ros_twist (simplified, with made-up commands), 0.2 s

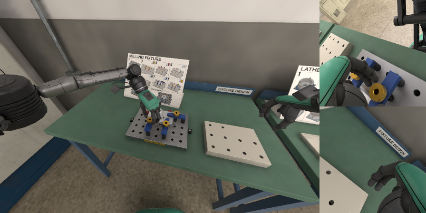R 381 -417 176, -1 0 -100, 99 -17 -1, 50, tips 15 15 124, 24 79 125, 6 79 125, -10 40 66, -22 39 60. L 481 34 91, 0 1 -100, 67 74 1, 39, tips 14 -20 124, 24 -74 126, 6 -74 125, -10 -41 63, -21 -39 58. Base. Head -2 35. Camera 131 -2 472, 75 -2 -66, -3 -100 0

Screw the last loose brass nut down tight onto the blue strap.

right_twist: {linear: {x: 0.000, y: 0.000, z: 0.000}, angular: {x: 0.00, y: 0.00, z: 0.00}}
right_gripper: {position: 0.050}
right_thumb: {thumb_x: 0.000, thumb_y: 0.000, thumb_z: 0.000}
right_index: {index_x: 0.000, index_y: 0.000, index_z: 0.000}
right_middle: {middle_x: 0.000, middle_y: 0.000, middle_z: 0.000}
right_ring: {ring_x: 0.000, ring_y: 0.000, ring_z: 0.000}
right_little: {little_x: 0.000, little_y: 0.000, little_z: 0.000}
left_twist: {linear: {x: 0.004, y: -0.002, z: -0.004}, angular: {x: 0.01, y: 0.01, z: 2.11}}
left_gripper: {position: 0.038}
left_thumb: {thumb_x: 0.000, thumb_y: 0.000, thumb_z: 0.000}
left_index: {index_x: 0.000, index_y: 0.000, index_z: 0.000}
left_middle: {middle_x: 0.000, middle_y: 0.000, middle_z: 0.000}
left_ring: {ring_x: 0.000, ring_y: 0.000, ring_z: 0.000}
left_little: {little_x: 0.000, little_y: 0.000, little_z: 0.000}
cmd_vel: {linear: {x: 0.000, y: 0.000}, angular: {z: 0.00}}
head: {pan: 0.00, tilt: 0.00}
